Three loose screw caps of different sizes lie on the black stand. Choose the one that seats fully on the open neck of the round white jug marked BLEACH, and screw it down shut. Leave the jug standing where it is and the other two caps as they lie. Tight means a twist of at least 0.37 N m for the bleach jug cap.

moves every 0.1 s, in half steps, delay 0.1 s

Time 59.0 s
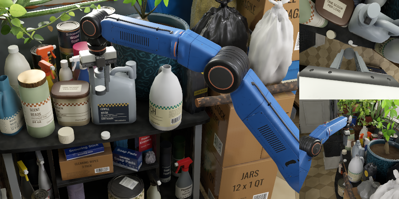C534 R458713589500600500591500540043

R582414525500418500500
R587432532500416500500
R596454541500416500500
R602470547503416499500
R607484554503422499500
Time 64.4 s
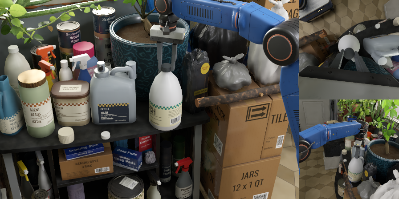C534 R522707617500600500407500536043

R500510500498614499500
R500510500498614499500
R500510500498614499500
R500510500497614501500
R500510500497614501500
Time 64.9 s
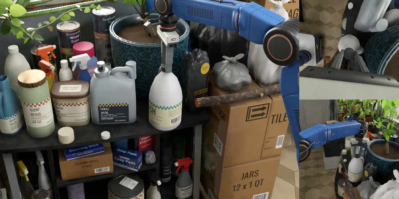C534 R522707617500600501481499598043

R500510500497614501500
R500510500497612501500
R500510500497612501500
R500512500497614501500
R500516500497614501500
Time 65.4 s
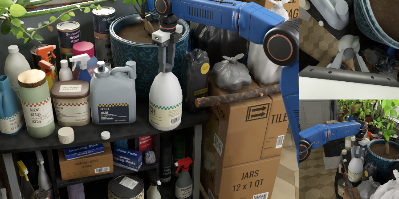C534 R522707617500600501579499562043

R500520500497614501500
R500524500497614501500
R500528500496610503500
R500530500496598503500
R502530501497584501500
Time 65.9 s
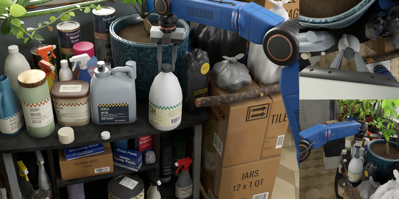C534 R522708617500600500595500468043

R502530501498568499500
R502530501498554499500
R502530501498542499500
R502530501498534499500
R502530501498530499500
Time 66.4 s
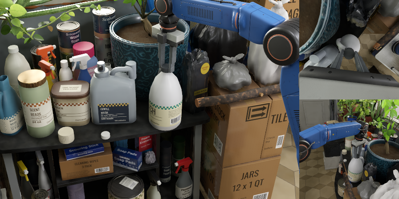C534 R522708617500600500569500427043

R502530501498526499500
R502530501498522499500
R502530501498518499500
R501530498
hold
